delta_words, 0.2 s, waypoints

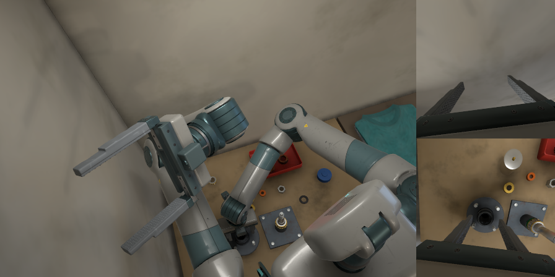R -85 1290 372, 0 100 0, 97 0 26, 77. L -213 433 168, -62 -30 -73, 25 80 -54, 128. Camera 1379, -14 84 53, 99 16 0

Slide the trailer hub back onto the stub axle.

R left 1 down 10 L right 0
